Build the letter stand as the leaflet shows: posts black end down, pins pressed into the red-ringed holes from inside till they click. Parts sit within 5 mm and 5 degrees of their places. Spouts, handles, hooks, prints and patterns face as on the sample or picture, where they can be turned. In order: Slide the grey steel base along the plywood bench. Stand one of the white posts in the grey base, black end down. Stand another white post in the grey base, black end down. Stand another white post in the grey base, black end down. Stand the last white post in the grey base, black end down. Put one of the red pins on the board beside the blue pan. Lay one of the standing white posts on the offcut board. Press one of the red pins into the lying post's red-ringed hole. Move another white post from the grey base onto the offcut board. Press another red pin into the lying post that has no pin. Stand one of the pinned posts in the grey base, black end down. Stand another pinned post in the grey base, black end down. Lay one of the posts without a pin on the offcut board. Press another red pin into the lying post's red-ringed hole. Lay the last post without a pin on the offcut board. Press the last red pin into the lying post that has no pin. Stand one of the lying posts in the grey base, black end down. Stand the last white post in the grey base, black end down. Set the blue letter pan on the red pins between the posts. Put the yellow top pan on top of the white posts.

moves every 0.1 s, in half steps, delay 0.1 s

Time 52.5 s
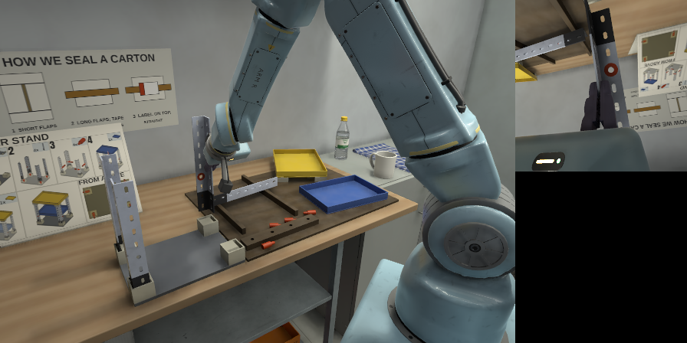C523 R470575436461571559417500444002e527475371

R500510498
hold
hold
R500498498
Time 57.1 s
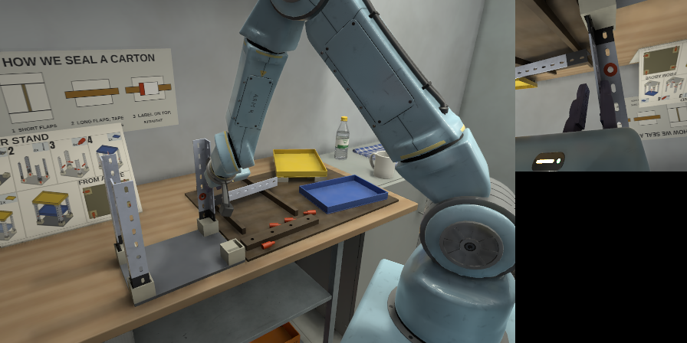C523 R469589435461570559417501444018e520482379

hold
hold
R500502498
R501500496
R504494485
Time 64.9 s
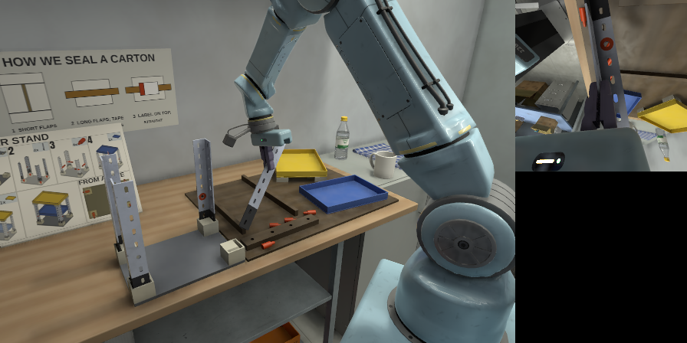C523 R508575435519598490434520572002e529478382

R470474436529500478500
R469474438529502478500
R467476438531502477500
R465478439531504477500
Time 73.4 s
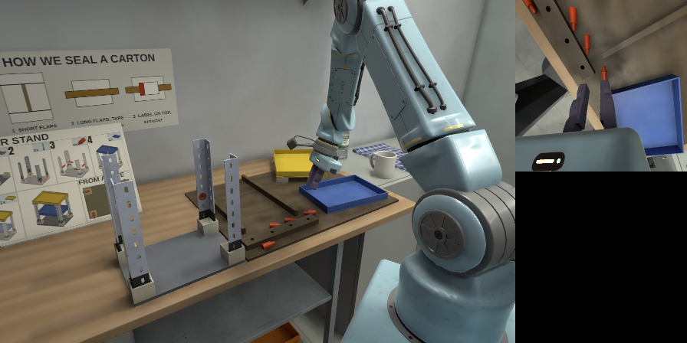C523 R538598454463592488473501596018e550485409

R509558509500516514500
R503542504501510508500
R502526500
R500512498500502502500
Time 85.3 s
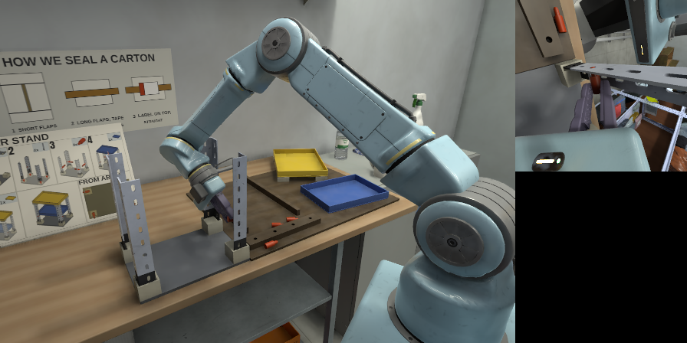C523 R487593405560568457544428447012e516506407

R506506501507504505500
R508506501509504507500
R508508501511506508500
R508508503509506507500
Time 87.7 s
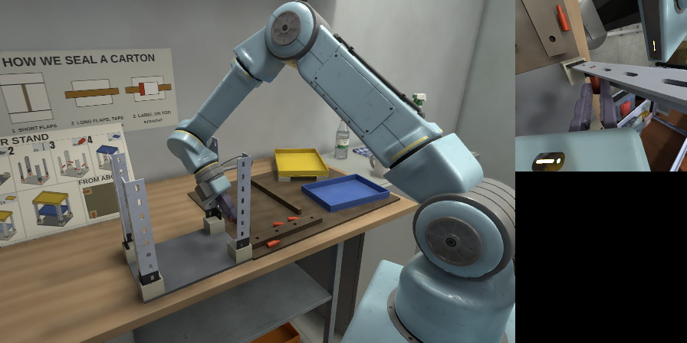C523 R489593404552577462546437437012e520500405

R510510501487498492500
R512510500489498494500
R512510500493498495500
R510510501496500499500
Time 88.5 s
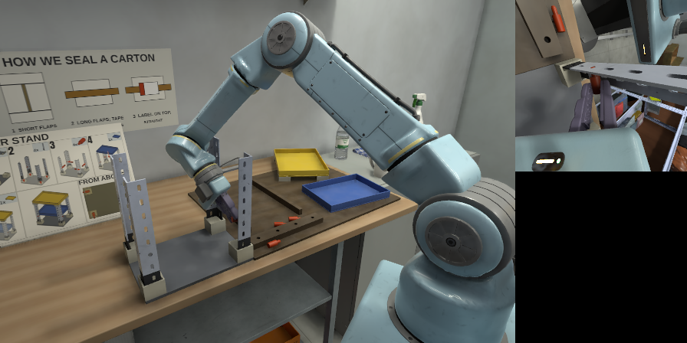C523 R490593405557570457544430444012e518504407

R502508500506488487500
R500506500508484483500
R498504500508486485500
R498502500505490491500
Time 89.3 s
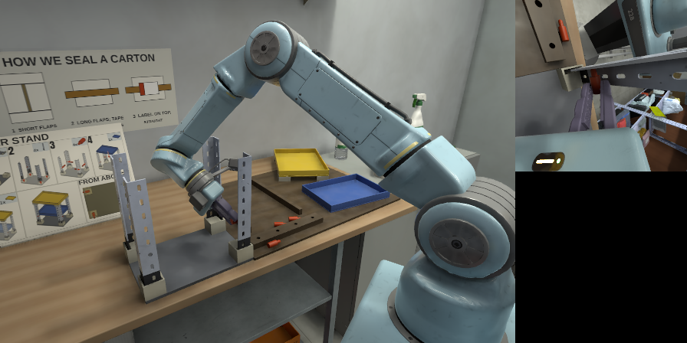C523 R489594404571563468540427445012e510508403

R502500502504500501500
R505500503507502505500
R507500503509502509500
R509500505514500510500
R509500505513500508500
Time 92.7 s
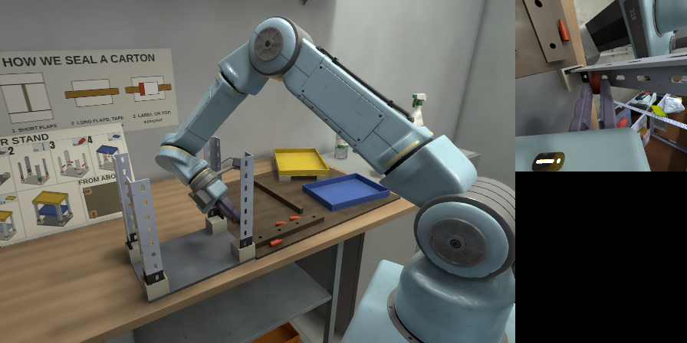C523 R491594405569565468541428444012e512506403

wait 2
R493500497
R487500492
hold
R500500498
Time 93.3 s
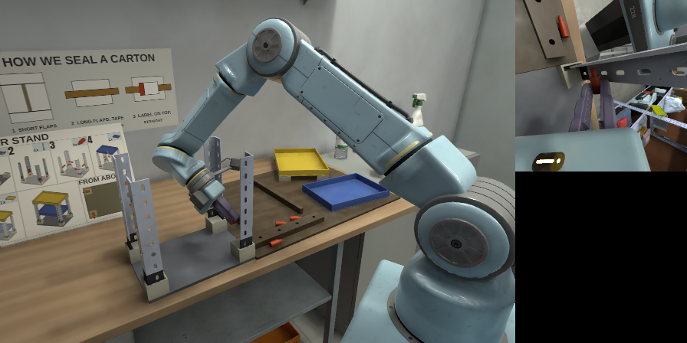C523 R489594404569565468541428444012e511506403

R520500513e516496514
R536502523
R522500515
R505500503
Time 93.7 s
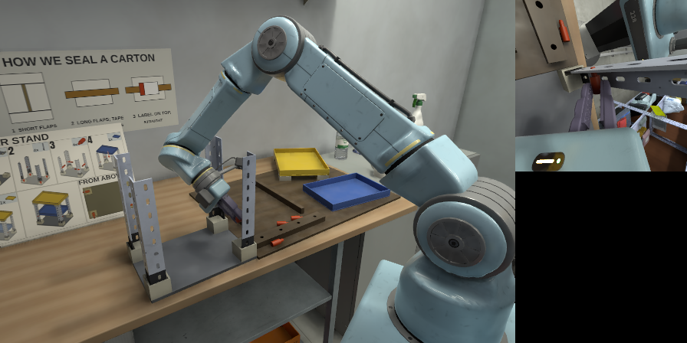C523 R493594406569565468541428444012e514506405

R495500497
hold
hold
R493500497
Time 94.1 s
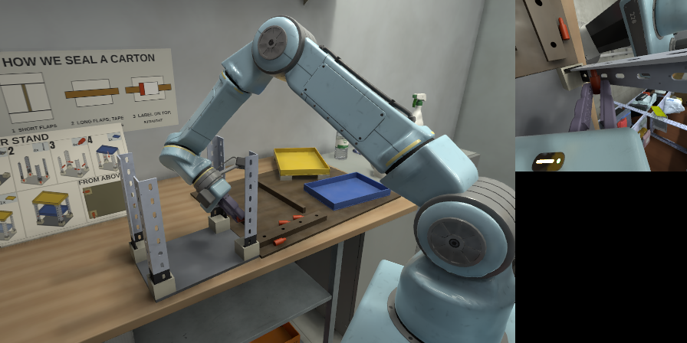C523 R493594406569565468541428444012e514506405

R489494496
R483480492500498500500
R479462495502496502500
R482446503507492505500
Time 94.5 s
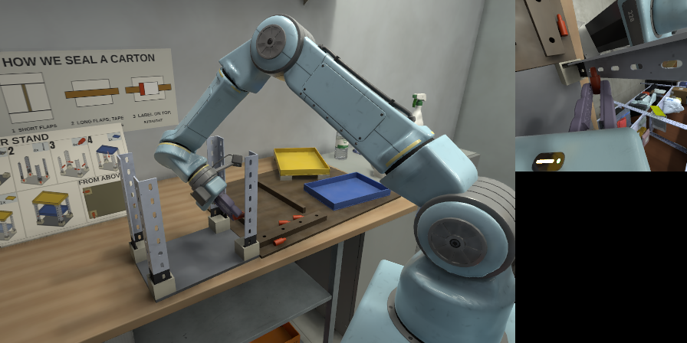C523 R490591405569565469542429444012e513505403

R490434512511486506500
R495426521516478510500
R498426527520472513500
R502430530520470515500
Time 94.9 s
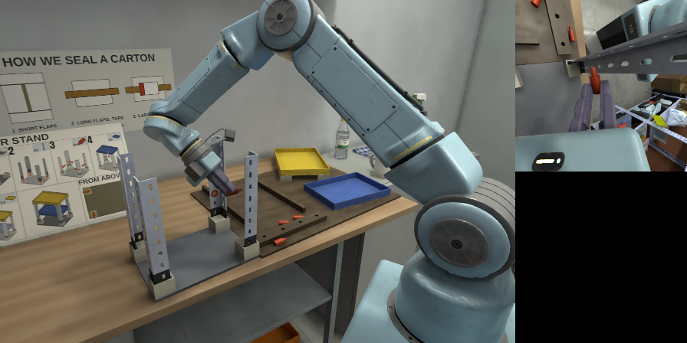C523 R487574409567573488556439444012e518493394

R505430532520470515500
R507434531520472515500
R511442533519472517500
R516450538519472517500
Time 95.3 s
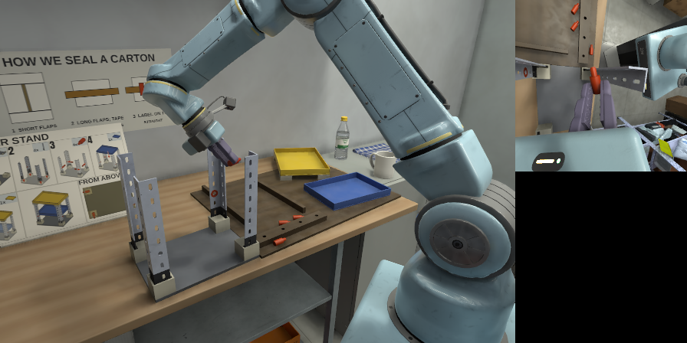C523 R489561415560580510572453449012e525484388

R522456541519472519500
R531472546517474522500
R542486550518476524500
R555510555515480522500
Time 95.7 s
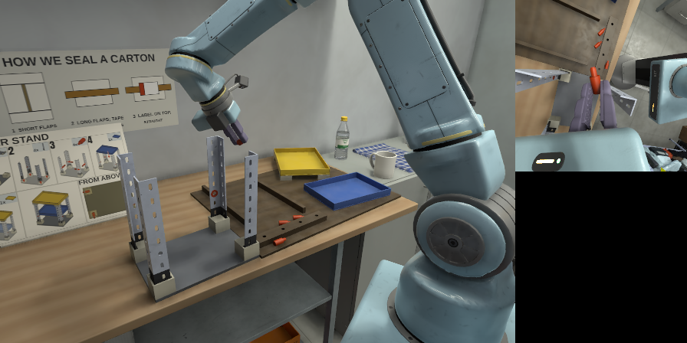C523 R496553426540585534588474461012e541472380

R563532555511486523500
R566554553507492519500
R568566549504496516500e534498523
R567574543502500514500
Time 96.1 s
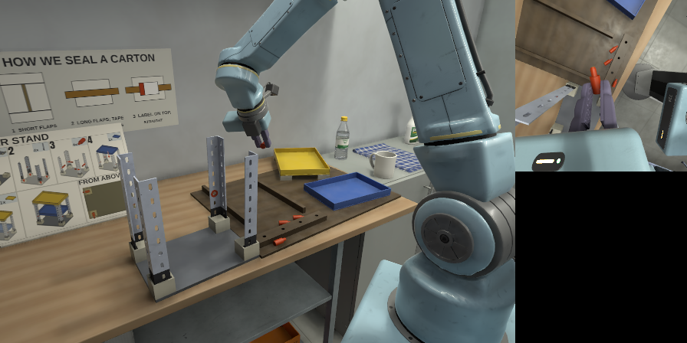C523 R510563437525587542594489467012e551469381

R566578539502504512500
R564580537501506508500
R562582537499506506500
R564584537499506506500
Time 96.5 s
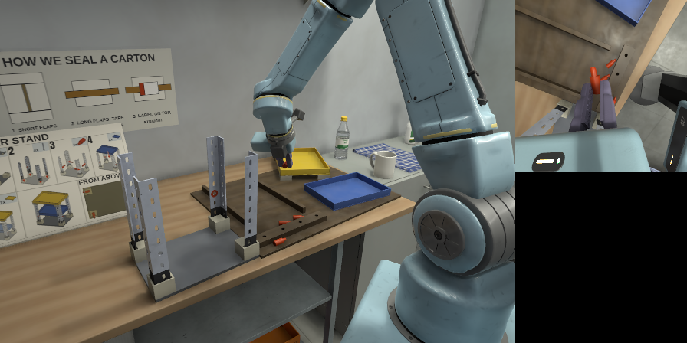C523 R522579445521589541593495464012e552471388

R564582535499506506500
R564580535499504504500
R564580537501504504500e503544564
R560580536501504504500
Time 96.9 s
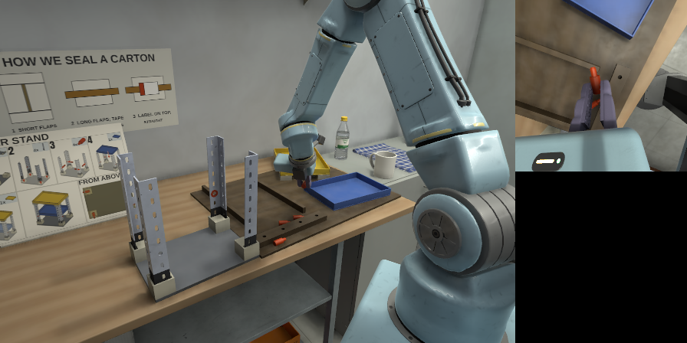C523 R536597453519590539592498460012e552479401

R558580534498504502500
R542572526
R527560516
R511538506
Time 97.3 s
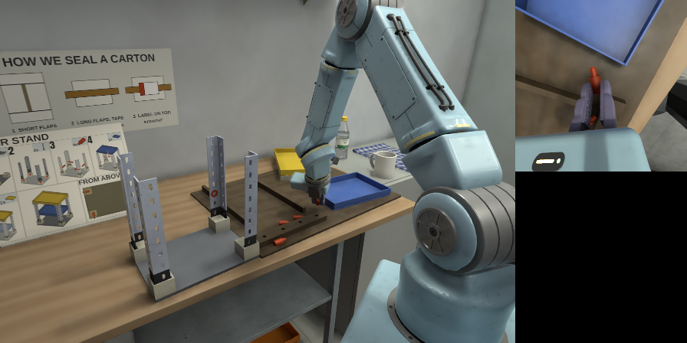C523 R547615459519591538591499458012e553492417

R502520502
R500506500
hold
hold
R500500500500502500510
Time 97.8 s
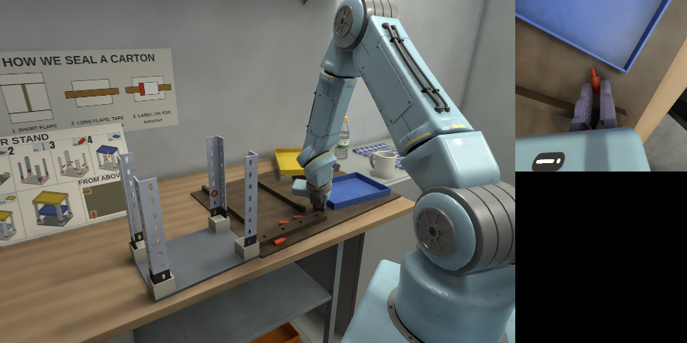C523 R548617459519591538591499458012e553494419

R500500500500502500509
hold
hold
hold
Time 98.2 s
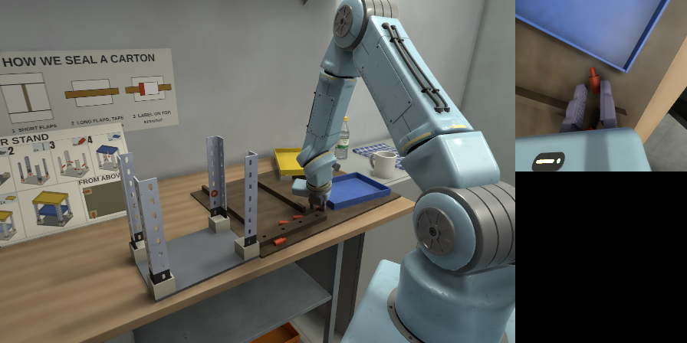C523 R548617459519591538590499457021e553494419

hold
R500496500
R502490500
R504480497502504502500
R504470497504508501500
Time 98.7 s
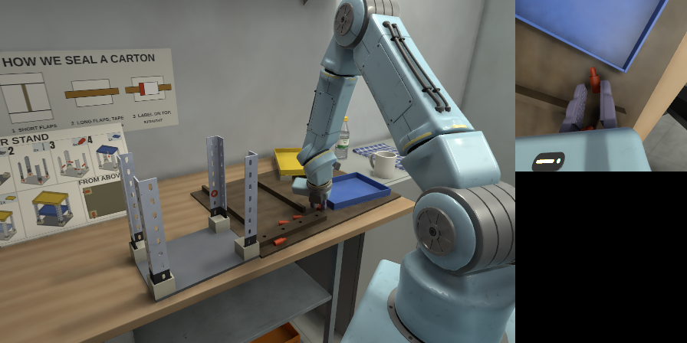C523 R548616459519590538590499457021e553493418

R503464495508516501500
R501462496512524500500
R499464496514530500500
R497466496516532502500
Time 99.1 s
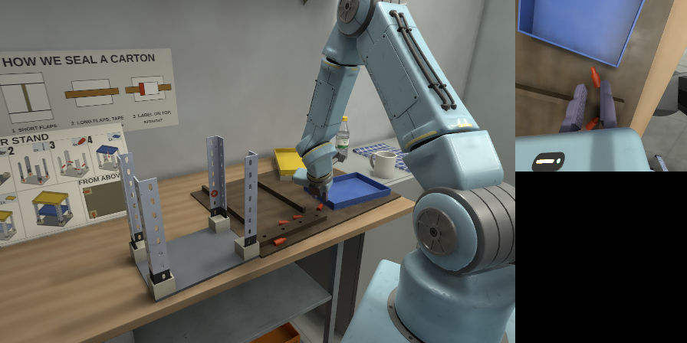C523 R549608459524588542583504445021e553488413

R497466494518534501500
R497466492518534501500
R493466491519534503500
R490466489519534505500e495486479
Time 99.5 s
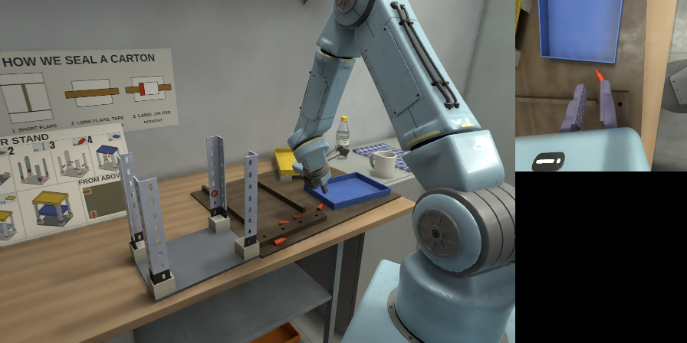C523 R547600457534582546564516425021e549484407

R490464487519532505500
R490464485521532505500
R486464484521532505500
R484462484521532505500
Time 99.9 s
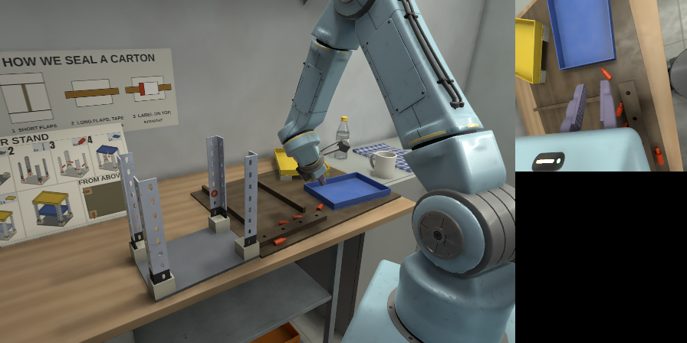C523 R545593454542577549545529416021e548481403

R483462482521530507500
R481462479522530509500
R479462479522530509500
R476462477524530509500
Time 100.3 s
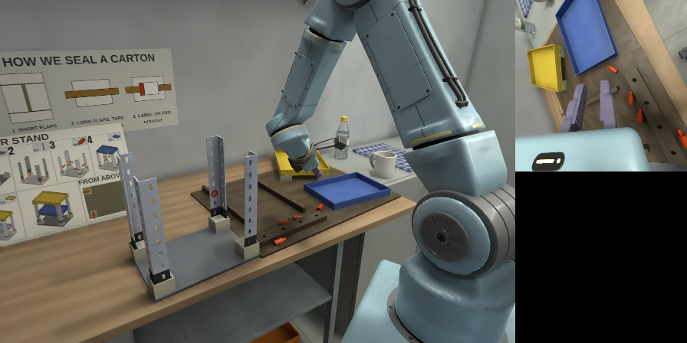C523 R542584450548572550523545414021e546478396

R476462475524528509500
R474460476524528509500
R474462474524528511500
R472462472524528511500
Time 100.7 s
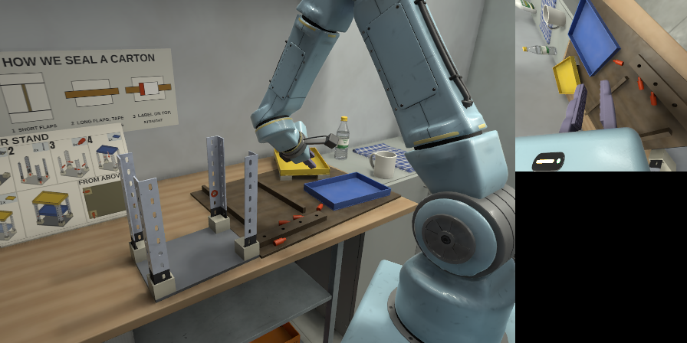C523 R536576445554567551501560420021e543475390

R469462468524528511500
R467464470524526513500
R467464470524526513500
R467464466524526513500
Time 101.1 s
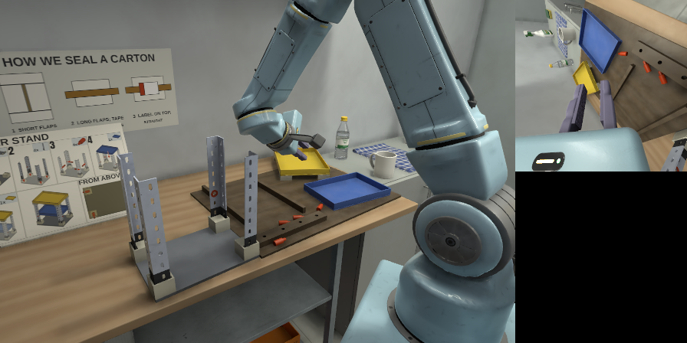C523 R528566437559562551476574437021e541472382

R465468467524526513500
R464466465524526515500
R463468465524524515500e495494482
R464470465524524515500
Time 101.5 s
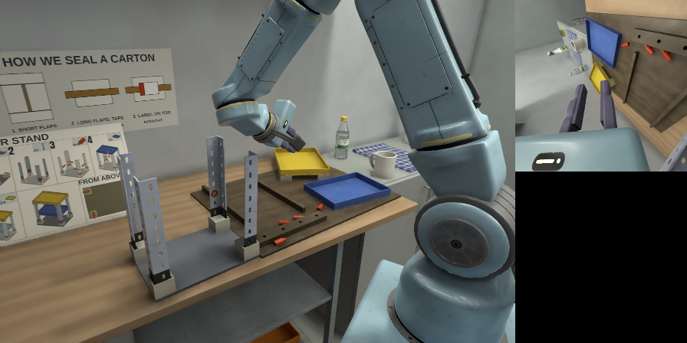C523 R522560431562560551460580455021e539471377

R463472465525524517500
R462474463525524517500
R461476465525524517500
R461478465525524517500
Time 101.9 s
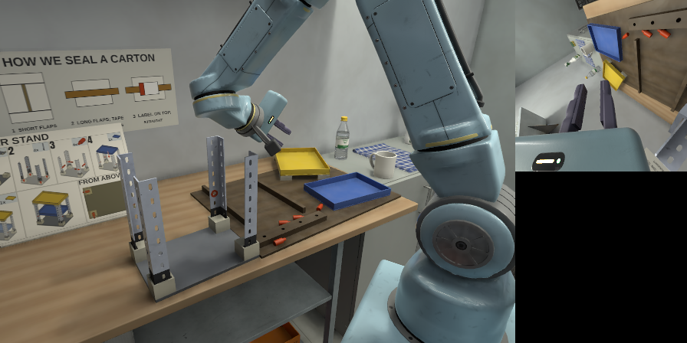C523 R514554423564558551443580480021e538471373

R463482465523524517500
R463484465523524519500
R463488467523524519500
R465490467523522519500
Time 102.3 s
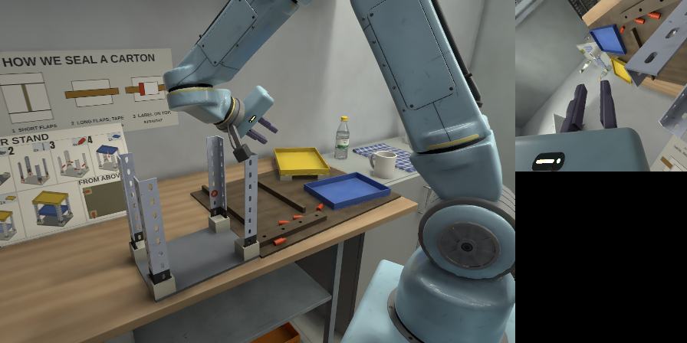C523 R505550415565558549431572505021e534471370

R465494469523522519500
R465498469523524521500
R468504472521524521500
R470508474521524521500
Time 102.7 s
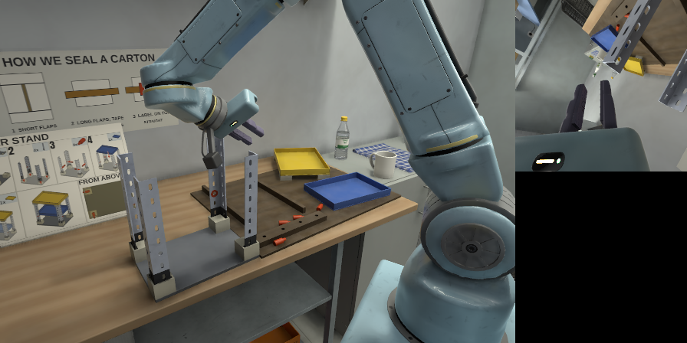C523 R497549407564560548424556532021e529473367

R472514476521524521500
R474518477519524521500
R479524483519524521500e485510508
R484530486519524521500e486510512
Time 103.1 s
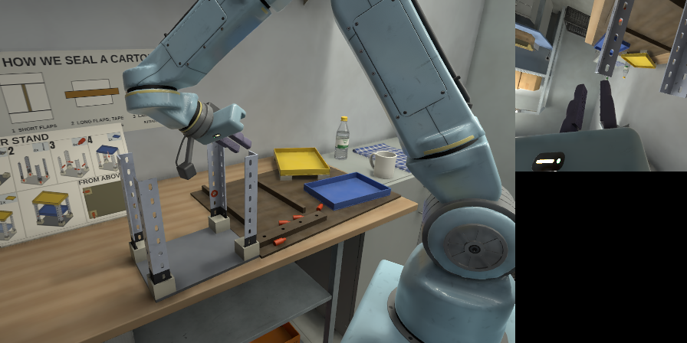C523 R491552403563563546424539551021e526475367

R486538490520524523500
R489544492518524524500
R493552497518524524500
R498558502516524524500
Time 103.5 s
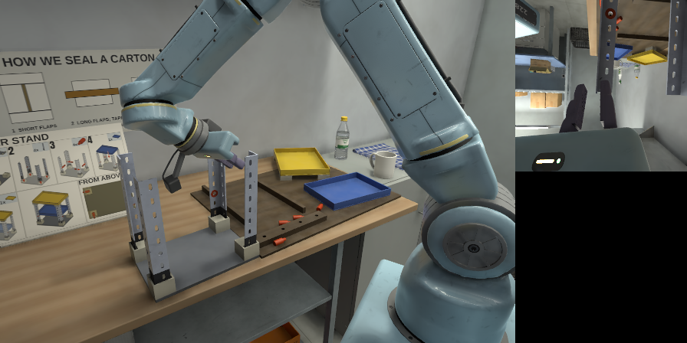C523 R489561401560567544430517569021e523477369

R507558509513522522500
R516556514511520519500
R521544517508514513500
R523528517505506507500
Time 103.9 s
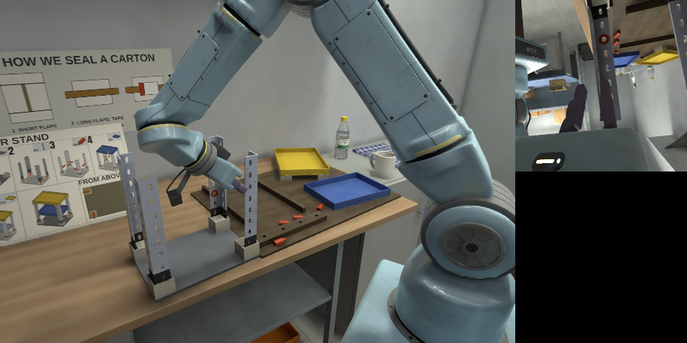C523 R491573403556572541440501580021e520480373

R520518513
R514508510
R507502505
R502500502
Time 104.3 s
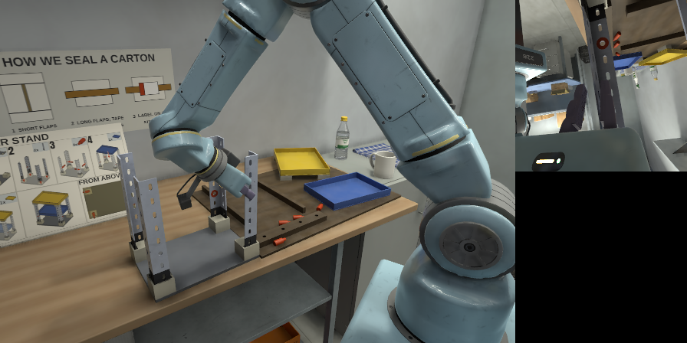C523 R494577406555572542441498581021e521480375

hold
hold
R506504501
R510510502
R512512502
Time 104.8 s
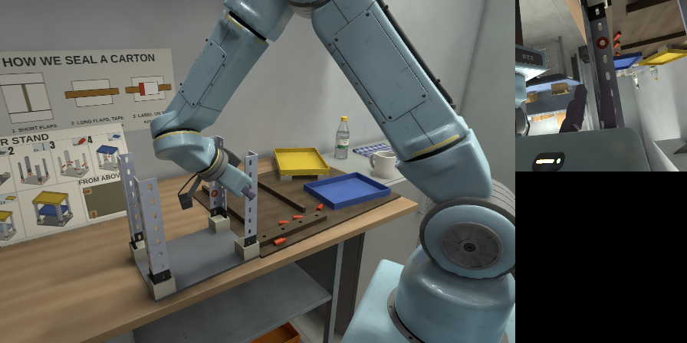C523 R495577406555572542441498581021e521480375

R510510501
R506504499
hold
hold
